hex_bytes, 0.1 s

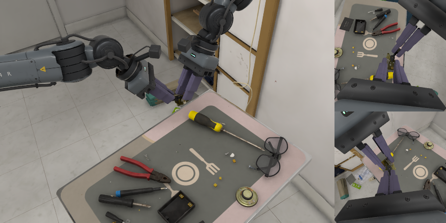R -39 529 564, 64 77 4, 9 -2 -100, 6. L 7 531 577, -41 84 -35, -59 5 81, 21. Base. Camera 686, -6 72 69, 100 8 0

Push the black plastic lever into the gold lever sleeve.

7FC8047FE800800800FF8800800800800800800FEE800800800
